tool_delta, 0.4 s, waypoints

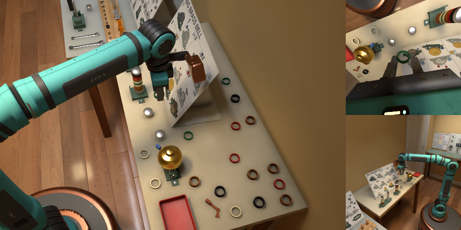R -46 779 651, 0 100 -1, -18 1 98, 34. Camera 959, 0 81 58, 100 0 0

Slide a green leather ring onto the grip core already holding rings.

R531669499499500500490
